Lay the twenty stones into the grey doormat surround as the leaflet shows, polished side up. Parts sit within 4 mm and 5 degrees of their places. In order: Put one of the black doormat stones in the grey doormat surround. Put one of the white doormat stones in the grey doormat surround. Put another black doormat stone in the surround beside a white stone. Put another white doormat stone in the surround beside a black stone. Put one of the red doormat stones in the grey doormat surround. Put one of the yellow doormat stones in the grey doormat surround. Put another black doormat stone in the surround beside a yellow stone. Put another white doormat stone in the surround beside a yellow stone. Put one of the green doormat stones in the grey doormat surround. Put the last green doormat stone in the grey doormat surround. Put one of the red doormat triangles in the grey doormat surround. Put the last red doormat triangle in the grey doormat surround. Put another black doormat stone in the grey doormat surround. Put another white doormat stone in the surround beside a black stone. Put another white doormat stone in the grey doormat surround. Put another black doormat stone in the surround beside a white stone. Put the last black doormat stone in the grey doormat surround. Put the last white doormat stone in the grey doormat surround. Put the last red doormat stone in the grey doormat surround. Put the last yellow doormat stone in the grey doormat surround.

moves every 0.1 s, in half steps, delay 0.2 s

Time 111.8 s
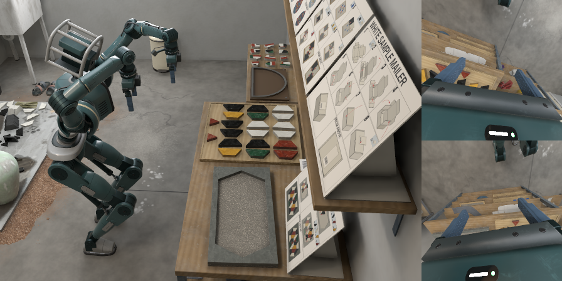C537 R409743632500600500497500600110e353713590 L444762723501600500497500600110e391721776

hold
B503498494
B512493480
B523487463
B532481448
B536478440
B536478440
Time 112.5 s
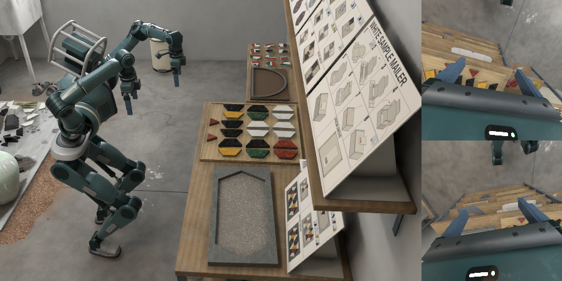C537 R411743619500600500507500600110e351713583 L455762706501600500507500600110e408721764

B532481446
B524485459
B514491476
B506497489
B509498485
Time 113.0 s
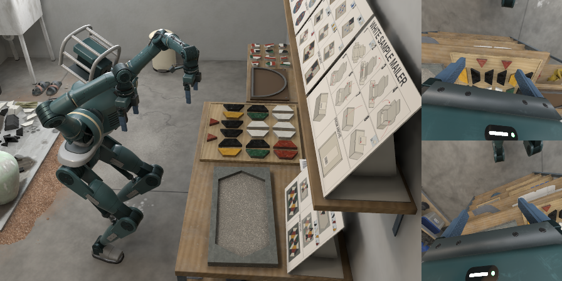C537 R412743595500600501525499597110e346714570 L470762674500600500525500597110e434721739

B521495469
B533491452
B539489441
B541489439
B538490444
